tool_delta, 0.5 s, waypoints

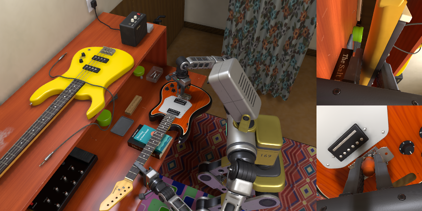R 96 1270 1292, -3 100 -5, -60 2 80, 17. L -140 1283 800, -68 2 73, 3 -100 5, 22. Base. Camera 1368, -2 73 68, 100 3 0

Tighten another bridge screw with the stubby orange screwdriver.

R500499497500500427492 L500496500500500500478 B500500500
